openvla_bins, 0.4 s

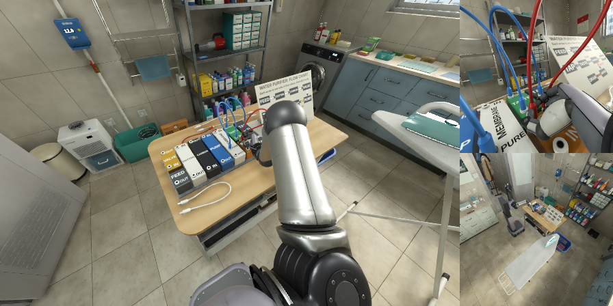R 55 -69 770, -75 -5 66, 45 -78 44, 2, tips 19 27 91, 16 47 92, 6 37 53, -8 36 47. Base. Head -28 48. Camera 1374, 0 -67 -74

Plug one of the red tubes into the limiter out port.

128 131 130 136 132 125 0 128 128 128 128 128 128 128 128 128 128 128 128 128 128 128 128 128
